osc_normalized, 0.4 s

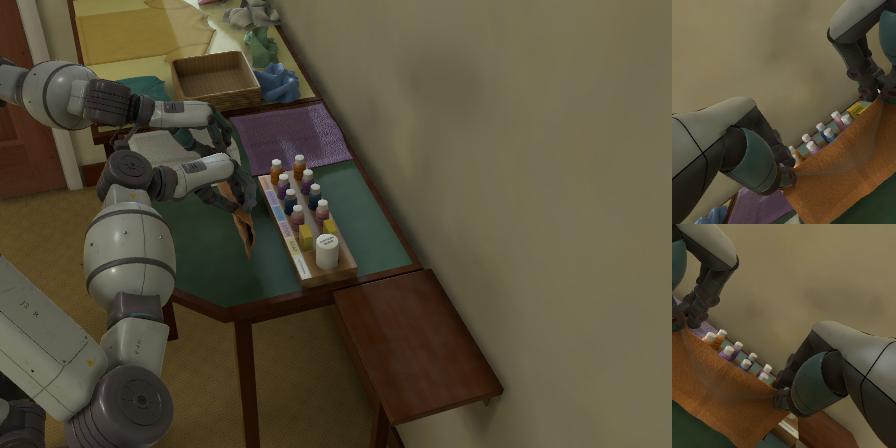R 597 -23 153, 50 0 -86, 86 14 50, 0, tips 22 43 155, 31 63 155, 5 62 155. L 597 155 150, 50 0 -87, -86 14 -49, 0, tips 22 -43 154, 30 -63 155, 6 -62 154. Base. Camera 379 -1128 1134, 26 68 -68, 94 -33 3

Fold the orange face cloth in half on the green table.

[-0.067, -0.001, -0.147, 0.000, 0.000, 0.000, 1.00, 0.000, 0.000, 0.000, 0.000, 0.000, 0.000, 0.000, 0.000, 0.000, -0.076, 0.000, -0.144, 0.000, 0.000, 0.000, 1.00, 0.000, 0.000, 0.000, 0.000, 0.000, 0.000, 0.000, 0.000, 0.000, 0.000, 0.000, 0.000]
